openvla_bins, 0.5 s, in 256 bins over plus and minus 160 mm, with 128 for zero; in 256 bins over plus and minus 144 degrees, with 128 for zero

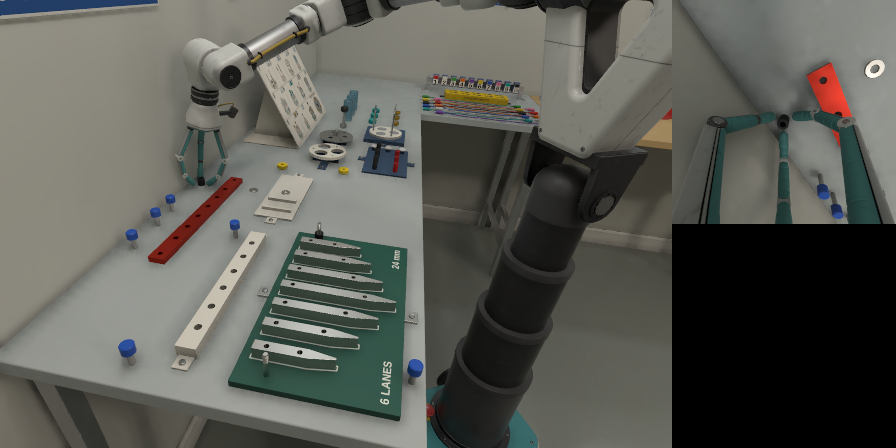R -344 -114 986, -23 81 54, 31 59 -74, 30, tips 0 -21 199, 19 10 199, -19 10 199. Base. Camera 473, 7 -84 -54

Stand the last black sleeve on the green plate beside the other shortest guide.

128 128 128 128 128 128 8 128 137 127 121 124 126 137 123 127 128 128 128
